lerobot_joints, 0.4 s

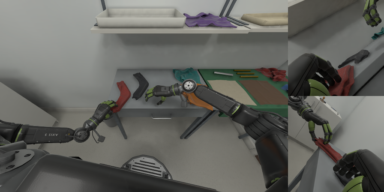R joints 64 34 -76 92 112 -45 -53, 456 23 831, 0 37 -93, 0 93 37, 62, tips 15 8 124, 21 85 126, 4 85 125, -13 86 121, -28 88 109. L joints 43 78 -104 121 -79 -55 138, 397 260 776, 71 -24 -66, -63 22 -75, 26, tips 15 -27 124, 21 -67 125, 4 -70 125, -13 -65 122, -28 -68 110. Torso joints 341. Base. Head 10 50. Camera 97 15 1305, 63 11 -77, 17 -98 0
{"right_j1.pos": 64.2, "right_j2.pos": 33.6, "right_j3.pos": -76.2, "right_j4.pos": 91.9, "right_j5.pos": 111.9, "right_j6.pos": -44.6, "right_j7.pos": -53.5, "right_grip.pos": 64, "right_thumb_x.pos": 15.2, "right_thumb_y.pos": 8.2, "right_thumb_z.pos": 124.5, "right_index_x.pos": 21.1, "right_index_y.pos": 84.9, "right_index_z.pos": 125.6, "right_middle_x.pos": 3.6, "right_middle_y.pos": 84.9, "right_middle_z.pos": 125.2, "right_ring_x.pos": -12.7, "right_ring_y.pos": 85.5, "right_ring_z.pos": 121.3, "right_little_x.pos": -28.0, "right_little_y.pos": 87.9, "right_little_z.pos": 109.4, "left_j1.pos": 42.6, "left_j2.pos": 77.9, "left_j3.pos": -103.9, "left_j4.pos": 121.0, "left_j5.pos": -79.2, "left_j6.pos": -54.8, "left_j7.pos": 138.5, "left_grip.pos": 27, "left_thumb_x.pos": 15.4, "left_thumb_y.pos": -27.1, "left_thumb_z.pos": 123.9, "left_index_x.pos": 21.1, "left_index_y.pos": -67.1, "left_index_z.pos": 124.6, "left_middle_x.pos": 3.9, "left_middle_y.pos": -69.6, "left_middle_z.pos": 124.8, "left_ring_x.pos": -12.6, "left_ring_y.pos": -65.5, "left_ring_z.pos": 121.9, "left_little_x.pos": -27.9, "left_little_y.pos": -68.0, "left_little_z.pos": 109.6, "t1.pos": 340.7, "forward.pos": 0.0, "left.pos": 0.0, "turn_left.pos": 0.0, "pan.pos": 10.0, "tilt.pos": 49.9}

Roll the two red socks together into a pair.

{"right_j1.pos": 64.2, "right_j2.pos": 33.6, "right_j3.pos": -76.2, "right_j4.pos": 91.9, "right_j5.pos": 111.9, "right_j6.pos": -44.6, "right_j7.pos": -53.5, "right_grip.pos": 64, "right_thumb_x.pos": 15.2, "right_thumb_y.pos": 8.0, "right_thumb_z.pos": 124.5, "right_index_x.pos": 21.0, "right_index_y.pos": 84.4, "right_index_z.pos": 125.6, "right_middle_x.pos": 3.6, "right_middle_y.pos": 84.4, "right_middle_z.pos": 125.2, "right_ring_x.pos": -12.6, "right_ring_y.pos": 85.0, "right_ring_z.pos": 121.3, "right_little_x.pos": -27.9, "right_little_y.pos": 87.9, "right_little_z.pos": 109.4, "left_j1.pos": 43.9, "left_j2.pos": 79.6, "left_j3.pos": -103.2, "left_j4.pos": 123.2, "left_j5.pos": -75.1, "left_j6.pos": -51.2, "left_j7.pos": 135.9, "left_grip.pos": 20, "left_thumb_x.pos": 15.3, "left_thumb_y.pos": -29.1, "left_thumb_z.pos": 124.3, "left_index_x.pos": 20.1, "left_index_y.pos": -64.7, "left_index_z.pos": 125.2, "left_middle_x.pos": 3.9, "left_middle_y.pos": -64.9, "left_middle_z.pos": 125.3, "left_ring_x.pos": -12.6, "left_ring_y.pos": -60.6, "left_ring_z.pos": 121.9, "left_little_x.pos": -27.9, "left_little_y.pos": -62.6, "left_little_z.pos": 109.6, "t1.pos": 340.7, "forward.pos": 0.1, "left.pos": 0.0, "turn_left.pos": 0.0, "pan.pos": 10.0, "tilt.pos": 49.9}
